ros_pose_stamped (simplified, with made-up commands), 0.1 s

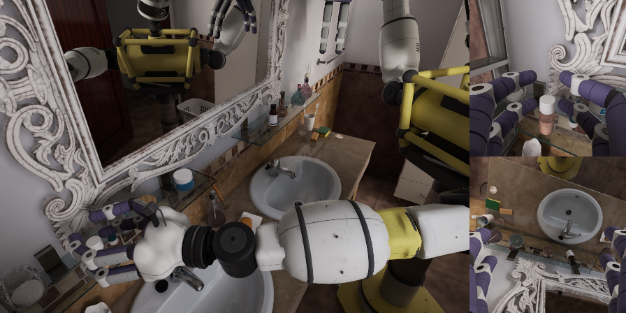R 377 -429 353, 0 0 -100, 52 85 0, 202, tips 29 -117 235, 29 116 235, -29 116 235, -29 -116 235. L 1284 148 108, 89 -45 -9, -45 -89 3, 39, tips 30 33 234, 29 -32 234, -29 -33 235, -29 33 235. Camera 1057 637 583, -19 -82 -54, -97 25 -4
right_pose: {position: {x: 0.3773, y: -0.4295, z: 0.3528}, orientation: {x: 0.271, y: 0.963, z: -0.001, w: 0.000}}
right_gripper: {position: 0.2017}
right_thumb: {thumb_x: 0.0295, thumb_y: -0.1166, thumb_z: 0.2346}
right_index: {index_x: 0.0295, index_y: 0.1164, index_z: 0.2347}
right_middle: {middle_x: -0.0295, middle_y: 0.1164, middle_z: 0.2347}
right_ring: {ring_x: -0.0295, ring_y: -0.1164, ring_z: 0.2347}
left_pose: {position: {x: 1.2837, y: 0.1484, z: 0.1081}, orientation: {x: 0.721, y: -0.162, z: 0.653, w: 0.164}}
left_gripper: {position: 0.0393}
left_thumb: {thumb_x: 0.0295, thumb_y: 0.0327, thumb_z: 0.2343}
left_index: {index_x: 0.0295, index_y: -0.0322, index_z: 0.2344}
left_middle: {middle_x: -0.0295, middle_y: -0.0328, middle_z: 0.2348}
left_ring: {ring_x: -0.0295, ring_y: 0.0331, ring_z: 0.2348}

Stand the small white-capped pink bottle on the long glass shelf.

right_pose: {position: {x: 0.3769, y: -0.4296, z: 0.3529}, orientation: {x: 0.271, y: 0.963, z: 0.000, w: 0.000}}
right_middle: {middle_x: -0.0295, middle_y: 0.1163, middle_z: 0.2347}
left_pose: {position: {x: 1.2866, y: 0.1476, z: 0.1054}, orientation: {x: 0.718, y: -0.168, z: 0.657, w: 0.157}}
left_gripper: {position: 0.0398}
left_thumb: {thumb_x: 0.0295, thumb_y: 0.0323, thumb_z: 0.2344}
left_index: {index_x: 0.0295, index_y: -0.0323, index_z: 0.2342}
left_middle: {middle_x: -0.0295, middle_y: -0.0327, middle_z: 0.2349}
left_ring: {ring_x: -0.0295, ring_y: 0.0330, ring_z: 0.2349}
